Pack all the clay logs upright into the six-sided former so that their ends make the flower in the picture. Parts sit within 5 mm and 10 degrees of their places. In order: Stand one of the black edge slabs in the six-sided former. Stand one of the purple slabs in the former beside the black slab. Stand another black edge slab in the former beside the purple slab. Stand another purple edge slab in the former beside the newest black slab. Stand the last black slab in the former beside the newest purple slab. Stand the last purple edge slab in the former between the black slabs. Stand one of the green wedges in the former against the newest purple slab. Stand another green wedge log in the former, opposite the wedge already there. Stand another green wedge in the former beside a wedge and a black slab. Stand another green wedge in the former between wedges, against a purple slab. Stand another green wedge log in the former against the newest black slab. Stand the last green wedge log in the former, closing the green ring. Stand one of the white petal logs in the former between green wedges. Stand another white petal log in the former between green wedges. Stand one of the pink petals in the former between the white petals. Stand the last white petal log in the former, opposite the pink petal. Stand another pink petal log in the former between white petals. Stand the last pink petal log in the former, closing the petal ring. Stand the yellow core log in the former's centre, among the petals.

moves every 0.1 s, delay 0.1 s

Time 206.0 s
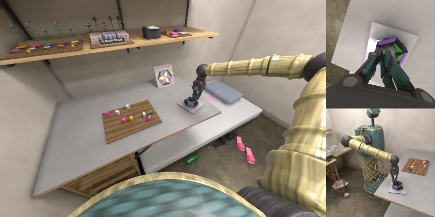C545 R567639423500600500433500574012e638539336 E490544

R500506500
R500506500501501500500
R499508499
R499510499500500500500
R501511499500499500500
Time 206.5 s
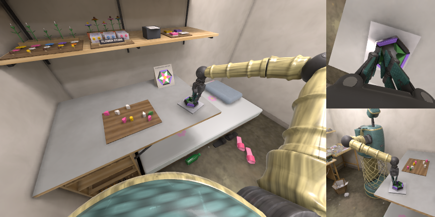C545 R567643423500600500434500575012e638539337 E490544

R503510499500498500500
R502507499
R500504500
hold
hold
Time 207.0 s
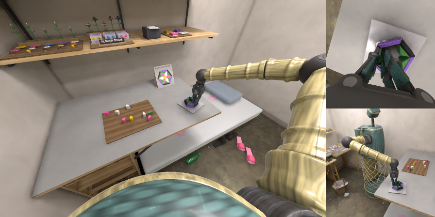C545 R568647423500600500432500574012e637541338 E490544

hold
R499500500500500500510
R499500500500500500504
R498500500
R500501499
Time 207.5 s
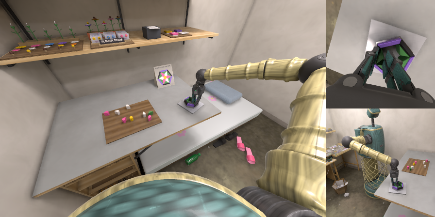C545 R568647423500600500432500574016e637541338 E490544

hold
R499501500
hold
hold
hold
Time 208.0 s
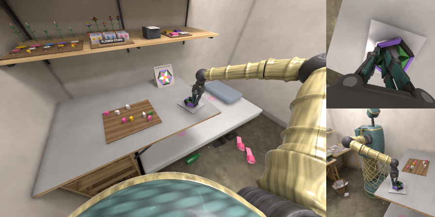C545 R568647423500600500432500574016e637541338 E490544

R491493497e499499500
R480486494500500500503e496494501
R466487490500501500500e488491507
R455493487e480490513
R450498486500502500500e476490515
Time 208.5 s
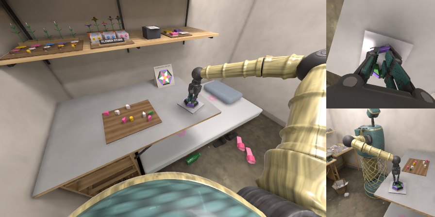C545 R557642420500600500433500574019e634539339 E490544

R449499485e474491516
R450499485500502500500e473492516
R450499485
R449500486500501501500
R448499486500501501500e468493516
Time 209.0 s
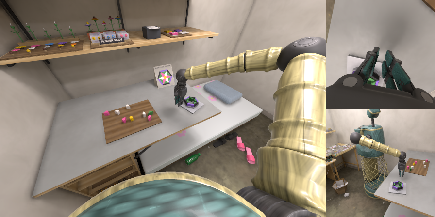C545 R527642411500600500435500576019e616532350 E490544

R449499485500502501500e466495516
R449499485e465495515
R450499485500501500500e464495514
R450499485500502500500e462495513
R450499486e462496512
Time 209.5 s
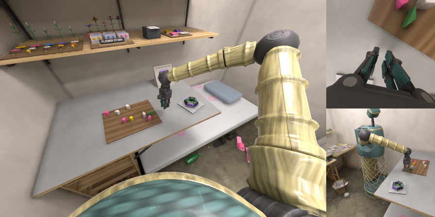C545 R500642403501600500438500578019e596529358 E490544

R450499486500501501500e462497511
R455500487500501501500e465498509
R462502488500501501500e469500507
R473504492500501501500e477502506
R484507495e486505505
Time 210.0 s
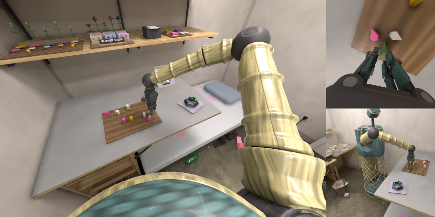C545 R478642397500600500440500580019e578528363 E490544

R493506498e493504503
R499504499
R500500500500500500500
hold
R500500500
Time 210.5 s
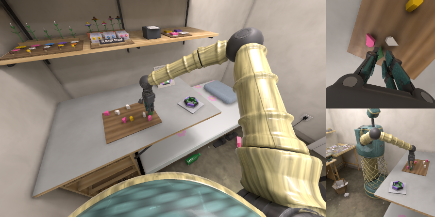C545 R476644396500600500440500580019e575529364 E490544

R501500500
R501500500
hold
R500503500500501500500
R500507499
